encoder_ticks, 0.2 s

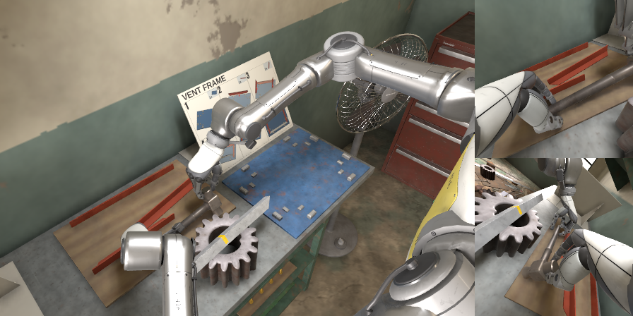R joints 82 32 -89 91 93 -36 -10, 644 72 96, 0 -1 -100, 14 99 -1, 13, tips 15 30 134, 17 70 135, 7 48 67, -11 47 60. L joints 28 52 -38 106 44 -54 45, 659 274 36, -3 -26 -97, -99 13 -1, 18, tips 15 -27 134, 16 -75 135, 7 -47 80, -11 -44 72. Torso joints 782. Base. Camera 177 543 834, 44 -58 -68, -79 -61 0
2985,2416,1037,3087,3102,1634,1930,13,15,30,134,17,70,135,7,48,67,-11,47,60,2361,2643,1614,3252,2552,1428,2558,18,15,-27,134,16,-75,135,7,-47,80,-11,-44,72,782,0,0,2048

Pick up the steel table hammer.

2999,2435,1018,3149,3064,1654,1999,0,20,69,116,24,31,116,7,49,67,-11,47,60,2349,2655,1620,3277,2550,1423,2567,18,14,-27,134,16,-74,135,7,-47,81,-11,-44,72,777,0,0,2048
